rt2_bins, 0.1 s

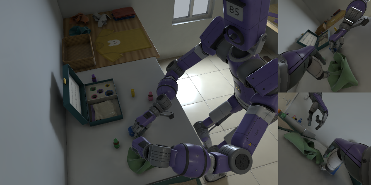R 598 38 25, 52 24 -82, 74 35 57, 12, tips 15 28 124, 15 66 125, 6 43 74, -10 40 66. L 619 178 108, 13 -11 -99, -30 94 -14, 13, tips 15 -27 124, 15 -68 126, 6 -44 74, -10 -40 66. Base. Camera 711 624 971, -15 -68 -72, -96 27 -5

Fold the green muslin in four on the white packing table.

0 130 129 128 128 128 128 224 128 128 128 128 128 128 128 128 128 128 128 128 128 128 128 128 128 128 219 128 128 128 128 128 128 128 128 128 128 128 128 128 128 128
